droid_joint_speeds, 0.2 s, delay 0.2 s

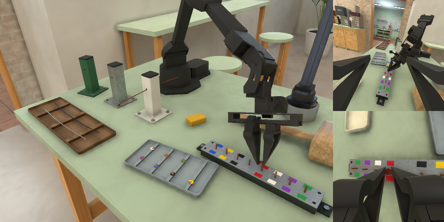R joints 67 31 84 159 -41 77, 326 29 49, 39 30 -87, 11 -96 -27, 11. L joints 16 -5 141 106 69 49, 327 202 204, 17 -98 -7, -98 -17 10, 66. Camera 758 180 419, -61 -62 -50, -69 72 -5

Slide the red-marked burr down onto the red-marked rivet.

[0.00, 0.00, 0.02, 0.00, 0.02, 0.00, 0.99, 0.00, 0.00, 0.00, 0.00, 0.00, 0.00, 0.00]
